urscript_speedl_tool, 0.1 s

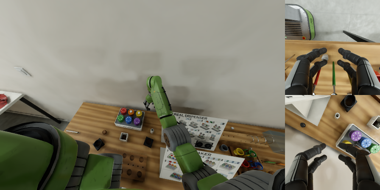R 70 639 419, 0 100 0, -92 0 -38, 32, tips 18 -24 147, 18 24 147, -18 24 147, -18 -24 146. L -515 850 21, 1 100 9, -99 0 15, 28, tips 18 22 147, 18 -22 147, -18 -22 146, -18 22 146. Base. Camera 882, 0 77 64, 100 0 0

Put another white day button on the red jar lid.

speedl(in_tool([0.000, 0.000, 0.000, 0.00, 0.00, 0.00]), a=5) # right
rq_move(189) # right
set_thumb([0.000, 0.000, 0.000]) # right
set_index([0.000, 0.000, 0.000]) # right
set_middle([0.000, 0.000, 0.000]) # right
set_ring([0.000, 0.000, 0.000]) # right
speedl(in_tool([0.002, -0.001, 0.022, 0.03, -0.02, -0.04]), a=5) # left
rq_move(198) # left
set_thumb([0.000, 0.000, 0.000]) # left
set_index([0.000, 0.000, 0.000]) # left
set_middle([0.000, 0.000, 0.000]) # left
set_ring([0.000, 0.000, 0.000]) # left
set_base([0.000, 0.000, 0.00])
